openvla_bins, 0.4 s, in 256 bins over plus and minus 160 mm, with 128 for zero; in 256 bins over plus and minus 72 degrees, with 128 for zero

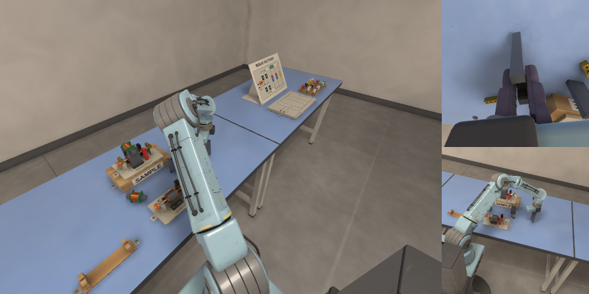R -71 -25 949, 0 76 65, -15 64 -75, 11. Base. Camera 1458, 0 -76 -65

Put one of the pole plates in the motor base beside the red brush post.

122 89 73 128 117 118 0 128 128 128
